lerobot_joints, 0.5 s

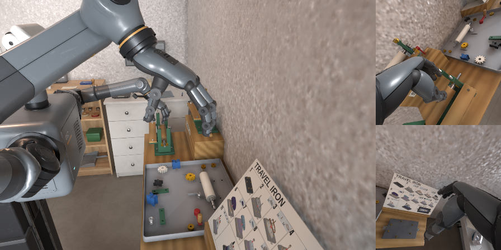R joints 39 122 10 120 111 -96 62, 413 -331 589, 0 0 -100, 91 -42 0, 96, tips 17 -13 122, 29 106 123, 6 107 125, -18 107 121. L joints -23 73 29 110 93 -68 -26, 450 494 212, -3 1 -100, -87 50 3, 41, tips 17 -19 124, 26 -77 125, 6 -76 125, -15 -76 121. Torso joints 756. Base. Camera 340 -730 775, 20 88 -44, 97 -22 1
{"right_j1.pos": 39.0, "right_j2.pos": 121.9, "right_j3.pos": 10.0, "right_j4.pos": 119.9, "right_j5.pos": 110.6, "right_j6.pos": -96.4, "right_j7.pos": 61.7, "right_grip.pos": 100, "right_thumb_x.pos": 16.8, "right_thumb_y.pos": -12.7, "right_thumb_z.pos": 121.9, "right_index_x.pos": 29.1, "right_index_y.pos": 106.0, "right_index_z.pos": 123.5, "right_middle_x.pos": 5.6, "right_middle_y.pos": 107.0, "right_middle_z.pos": 124.6, "right_ring_x.pos": -18.0, "right_ring_y.pos": 106.8, "right_ring_z.pos": 121.1, "left_j1.pos": -23.0, "left_j2.pos": 72.6, "left_j3.pos": 28.6, "left_j4.pos": 110.4, "left_j5.pos": 93.2, "left_j6.pos": -68.3, "left_j7.pos": -26.0, "left_grip.pos": 43, "left_thumb_x.pos": 16.7, "left_thumb_y.pos": -18.9, "left_thumb_z.pos": 124.0, "left_index_x.pos": 26.3, "left_index_y.pos": -77.4, "left_index_z.pos": 125.0, "left_middle_x.pos": 5.6, "left_middle_y.pos": -76.3, "left_middle_z.pos": 124.7, "left_ring_x.pos": -15.2, "left_ring_y.pos": -76.3, "left_ring_z.pos": 121.1, "t1.pos": 755.7, "forward.pos": 0.0, "left.pos": 0.0, "turn_left.pos": 0.0}

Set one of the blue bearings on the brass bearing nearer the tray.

{"right_j1.pos": 38.7, "right_j2.pos": 122.1, "right_j3.pos": 10.3, "right_j4.pos": 119.8, "right_j5.pos": 110.8, "right_j6.pos": -96.3, "right_j7.pos": 61.6, "right_grip.pos": 100, "right_thumb_x.pos": 16.8, "right_thumb_y.pos": -12.7, "right_thumb_z.pos": 121.9, "right_index_x.pos": 29.1, "right_index_y.pos": 105.9, "right_index_z.pos": 123.5, "right_middle_x.pos": 5.6, "right_middle_y.pos": 107.0, "right_middle_z.pos": 124.6, "right_ring_x.pos": -18.0, "right_ring_y.pos": 106.8, "right_ring_z.pos": 121.1, "left_j1.pos": -0.6, "left_j2.pos": 78.3, "left_j3.pos": 5.8, "left_j4.pos": 108.2, "left_j5.pos": 102.7, "left_j6.pos": -73.8, "left_j7.pos": -42.9, "left_grip.pos": 35, "left_thumb_x.pos": 16.7, "left_thumb_y.pos": -22.6, "left_thumb_z.pos": 123.1, "left_index_x.pos": 26.2, "left_index_y.pos": -72.5, "left_index_z.pos": 124.4, "left_middle_x.pos": 5.6, "left_middle_y.pos": -72.8, "left_middle_z.pos": 124.4, "left_ring_x.pos": -15.4, "left_ring_y.pos": -73.1, "left_ring_z.pos": 121.1, "t1.pos": 755.3, "forward.pos": 0.0, "left.pos": 0.0, "turn_left.pos": 0.0}
